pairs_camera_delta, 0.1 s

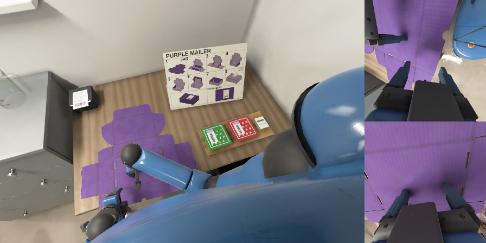R -176 224 799, 0 50 87, 95 -28 16, 90. L -251 322 715, -11 10 99, 23 97 -8, 75. Base. Camera 1599, 0 -50 -86

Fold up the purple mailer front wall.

R: position x=+2 y=+6 z=+5 rotation rx=-0.3 ry=+0.1 rz=+0.0 | L: position x=-2 y=+1 z=+14 rotation rx=+0.0 ry=+0.3 rz=+0.4
